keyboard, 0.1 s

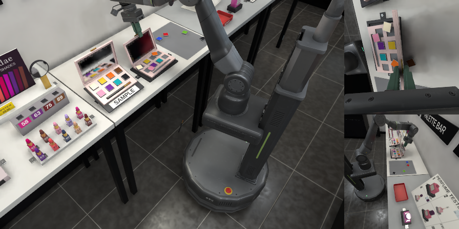R -155 720 1124, 28 93 -22, -73 36 58, 8. Camera 1708, 1 77 64, 100 -1 0

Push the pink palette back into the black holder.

> x2
